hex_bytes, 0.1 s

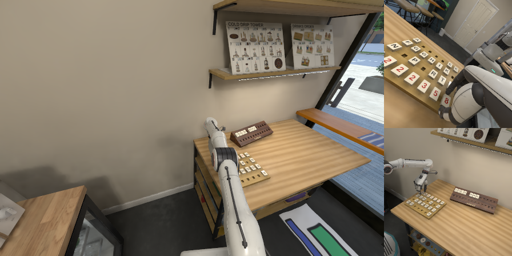R 198 765 670, 1 100 -2, 33 -2 -94, 24, tips 21 33 177, 21 96 179, 9 61 105, -14 57 94, -30 56 84. Base. Camera 805, 0 56 83, 100 0 0

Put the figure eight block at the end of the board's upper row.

800800800800800800F2B80683C7F480B7CA7F68017FE7DE8007FF7E580A8057E3800800800
